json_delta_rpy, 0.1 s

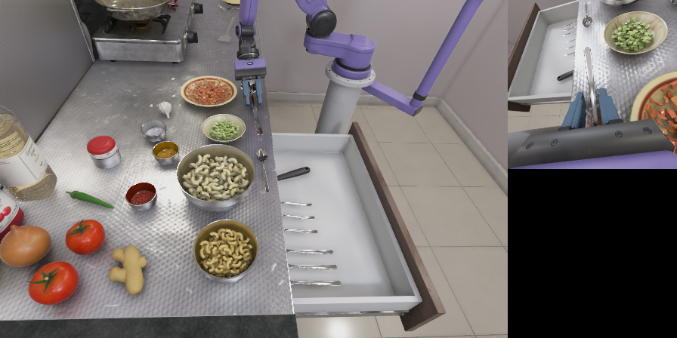R 339 -104 171, 32 63 -70, 85 -52 -7, 27. Camera 847 453 669, -47 -49 -73, -76 64 6

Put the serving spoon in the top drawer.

{"arm": {"grip": 0.00}}
